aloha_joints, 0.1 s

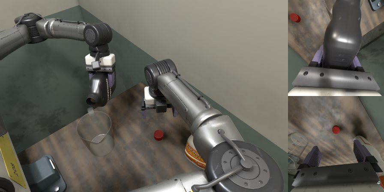R joints 91 28 -99 103 89 -82 -159, 500 -81 165, 0 0 -100, 81 -59 0, 92. L joints 74 46 -75 116 102 -89 114, 415 146 195, -27 -27 -92, -71 71 0, 57. Torso joints 427. Camera 219 -380 708, 39 54 -75, 78 -63 -4
[1.287, 0.799, -1.303, 2.027, 1.779, -1.549, 1.997, 0.60, 1.587, 0.489, -1.724, 1.792, 1.553, -1.426, -2.780, 0.98, 0.427]

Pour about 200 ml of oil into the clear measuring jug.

[1.305, 0.791, -1.321, 2.051, 1.722, -1.565, 2.032, 0.51, 1.587, 0.489, -1.724, 1.790, 1.553, -1.425, -2.781, 0.98, 0.427]
